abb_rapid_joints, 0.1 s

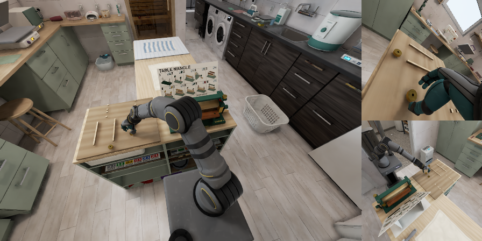R joints -22 42 14 89 26 18 -52, 487 344 53, 0 0 -100, 51 86 0, 44, tips 12 11 104, 18 68 105, 3 67 105. Torso joints 579. Base. Head -13 52. Camera 13 143 685, 60 -14 -79, -23 -97 0
MoveAbsJ [-22.1,41.7,14.1,89.4,25.6,18.4,-51.7], vmax, fine, tool0;
g_MoveTo 43.8;
Set_thumb [12.2,11.1,104.2];
Set_index [18.1,67.7,105.4];
Set_middle [3.1,67.3,105.4];
Set_torso [579.4];
Set_base [0.0,0.0,0.0];
Set_head [-13.1,51.9];

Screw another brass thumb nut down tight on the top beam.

MoveAbsJ [-21.0,44.5,15.4,88.5,25.7,17.3,-53.3], vmax, fine, tool0;
g_MoveTo 34.0;
Set_thumb [12.2,15.6,104.2];
Set_index [18.1,63.2,105.4];
Set_middle [3.1,62.9,105.4];
Set_base [0.0,0.1,0.0];
Set_head [-13.2,51.9];
